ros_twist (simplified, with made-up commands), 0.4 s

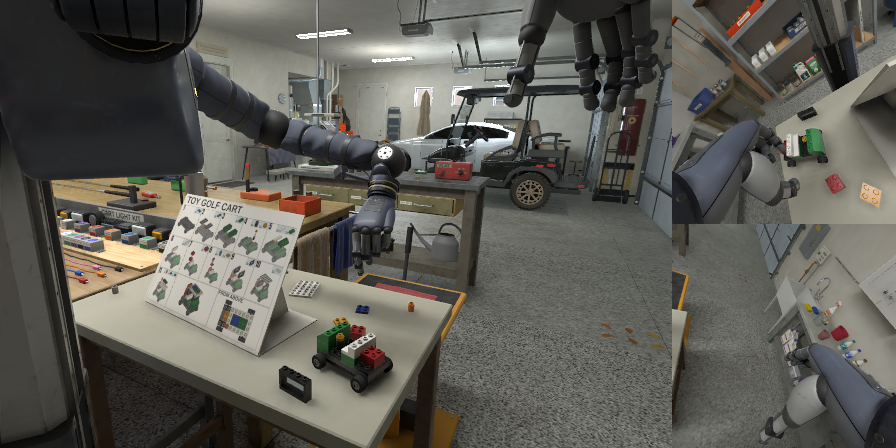R 442 -314 485, 0 0 -100, 100 0 0, 96, tips 15 -12 123, 21 106 124, 4 106 125, -13 107 122, -28 104 102. L 436 63 183, 0 0 -100, 70 71 0, 27, tips 15 -17 124, 15 -76 125, 6 -43 74, -10 -40 66, -21 -39 59. Base. Camera 83 -595 458, 39 89 -25, 92 -40 1

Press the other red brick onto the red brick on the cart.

right_twist: {linear: {x: 0.000, y: 0.000, z: 0.000}, angular: {x: 0.00, y: 0.00, z: 0.00}}
right_gripper: {position: 0.096}
right_thumb: {thumb_x: 0.000, thumb_y: 0.000, thumb_z: 0.000}
right_index: {index_x: 0.000, index_y: 0.000, index_z: 0.000}
right_middle: {middle_x: 0.000, middle_y: 0.000, middle_z: 0.000}
right_ring: {ring_x: 0.000, ring_y: 0.000, ring_z: 0.000}
right_little: {little_x: 0.000, little_y: 0.000, little_z: 0.000}
left_twist: {linear: {x: 0.006, y: 0.064, z: -0.228}, angular: {x: 0.01, y: 0.00, z: 0.09}}
left_gripper: {position: 0.027}
left_thumb: {thumb_x: 0.000, thumb_y: 0.000, thumb_z: 0.000}
left_index: {index_x: 0.000, index_y: 0.000, index_z: 0.000}
left_middle: {middle_x: 0.000, middle_y: 0.000, middle_z: 0.000}
left_ring: {ring_x: 0.000, ring_y: 0.000, ring_z: 0.000}
left_little: {little_x: 0.000, little_y: 0.000, little_z: 0.000}
cmd_vel: {linear: {x: 0.000, y: 0.000}, angular: {z: 0.000}}
